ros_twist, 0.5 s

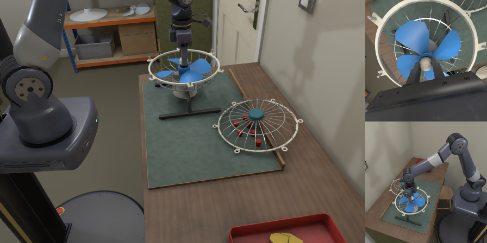R 477 280 1002, 0 1 -100, 12 -99 -1, 31. Base. Camera 474 -633 1465, -1 77 -64, 100 -2 -4

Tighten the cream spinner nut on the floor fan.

twist: {linear: {x: 0.000, y: 0.000, z: 0.000}, angular: {x: 0.00, y: 0.01, z: -1.98}}
gripper: {position: 0.000}
cmd_vel: {linear: {x: 0.000, y: 0.000}, angular: {z: 0.000}}
